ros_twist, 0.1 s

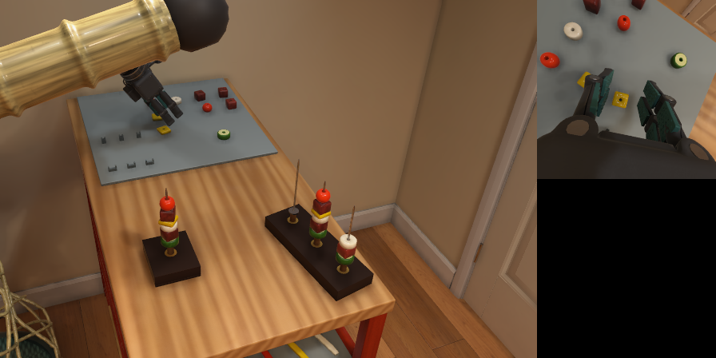R 642 211 71, 50 10 -86, 21 -98 0, 52. Base. Camera 305 -1060 803, 37 72 -59, 90 -42 5

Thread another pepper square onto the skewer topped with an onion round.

twist: {linear: {x: 0.002, y: 0.003, z: -0.077}, angular: {x: 0.00, y: 0.00, z: 0.00}}
gripper: {position: 0.052}
cmd_vel: {linear: {x: 0.000, y: 0.000}, angular: {z: 0.00}}
